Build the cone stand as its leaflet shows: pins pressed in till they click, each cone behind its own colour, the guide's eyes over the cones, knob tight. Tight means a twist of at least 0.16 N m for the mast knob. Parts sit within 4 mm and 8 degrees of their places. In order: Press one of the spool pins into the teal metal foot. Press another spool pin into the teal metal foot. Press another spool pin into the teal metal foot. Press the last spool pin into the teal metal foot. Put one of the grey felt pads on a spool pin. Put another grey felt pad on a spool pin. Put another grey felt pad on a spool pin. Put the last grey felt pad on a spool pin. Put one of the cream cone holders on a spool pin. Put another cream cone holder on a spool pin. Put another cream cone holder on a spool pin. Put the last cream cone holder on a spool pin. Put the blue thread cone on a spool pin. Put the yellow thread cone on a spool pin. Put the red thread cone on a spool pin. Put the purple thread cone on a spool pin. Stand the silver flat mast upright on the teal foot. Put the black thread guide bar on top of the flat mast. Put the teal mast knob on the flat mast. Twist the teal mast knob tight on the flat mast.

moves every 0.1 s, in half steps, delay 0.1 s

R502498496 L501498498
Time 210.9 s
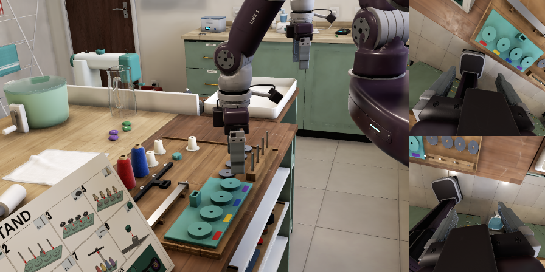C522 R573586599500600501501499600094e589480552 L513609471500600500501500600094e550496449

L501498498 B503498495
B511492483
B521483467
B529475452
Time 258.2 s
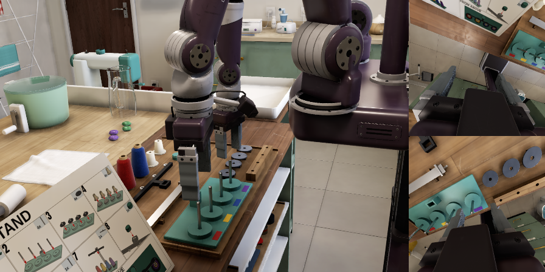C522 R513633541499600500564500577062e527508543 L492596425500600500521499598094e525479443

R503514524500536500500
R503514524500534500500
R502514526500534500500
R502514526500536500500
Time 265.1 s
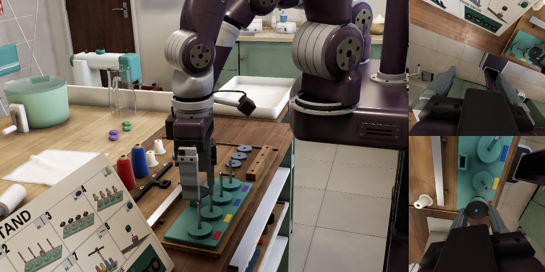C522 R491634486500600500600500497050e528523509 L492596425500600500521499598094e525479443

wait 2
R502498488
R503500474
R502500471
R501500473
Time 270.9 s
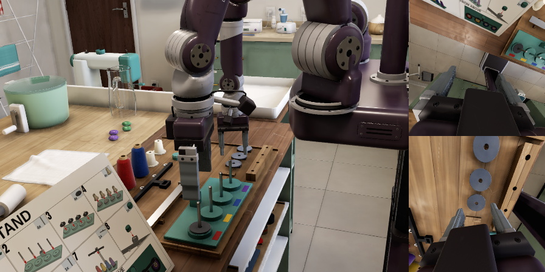C522 R518648574500600500600500496062e527523571 L492596426500600500521500598094e525479443

hold
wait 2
R502512501
R502524501
R501532503
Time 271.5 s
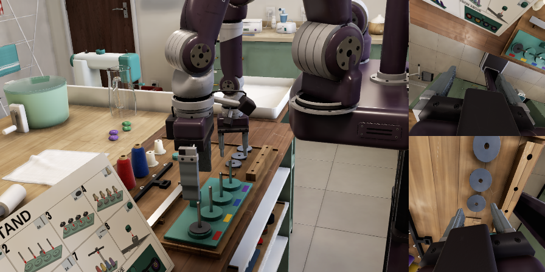C522 R518650574500600500600500496062e527524571 L492596425500600500521500598094e525479443

R502534501500498500500
R503528499
R503518499500500500500
R502508501
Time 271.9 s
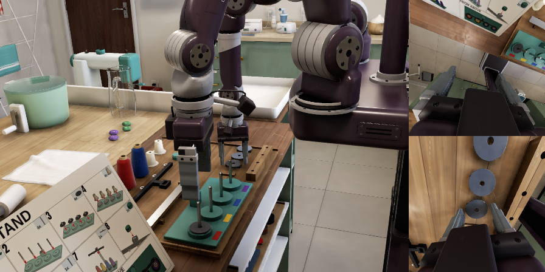C522 R517657574500600500600500497062e525531572 L492596426500600500521500598094e525479443

hold
hold
R502498501500500500460
R503498499500500500460
R503498499500500500460
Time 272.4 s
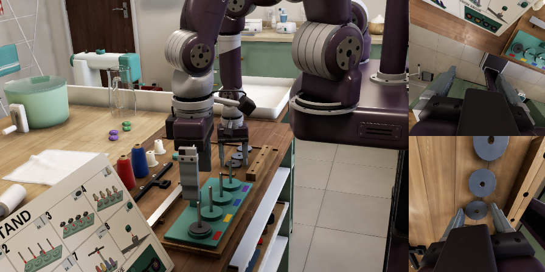C522 R517658574501600500600499497057e525532572 L492596425500600500521500598094e525479443

R502500501500500500490
R502496501500500500490
R502482501499500502490e511484497
R502470501e515472494
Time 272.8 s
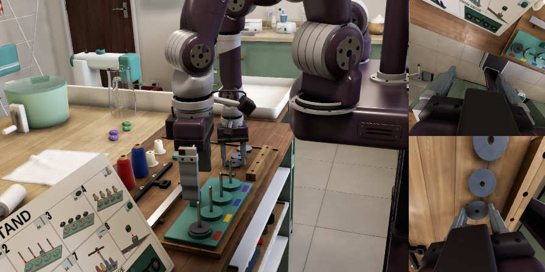C522 R517657574501600500600499497050e525532572 L492596425500600500521500598094e525479443

R503466499
R503470499
R503482499
hold
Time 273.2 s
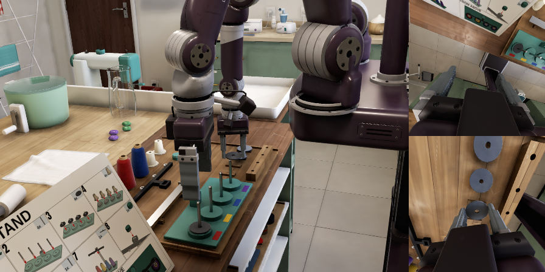C522 R518651574500600500600500497050e528526571 L492596425500600500521500598094e525479443

hold
hold
R502480501
R501458498
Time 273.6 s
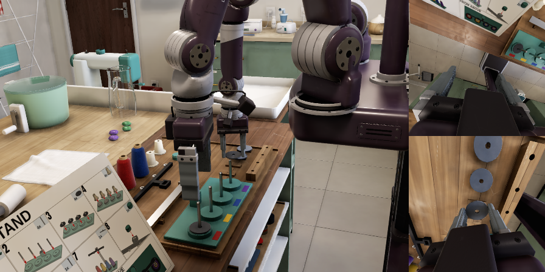C522 R517650574500600499600500497050e528525571 L492596426500600500521500598094e525479443

R498440487
R492432468501500498500
R483446439
R477464412
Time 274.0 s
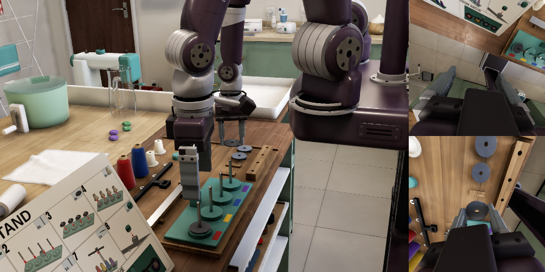C522 R516637569500600500600500497050e531514567 L492596426500600500521500598094e525479443

R472478401
R473486399
R472488396
R473488399
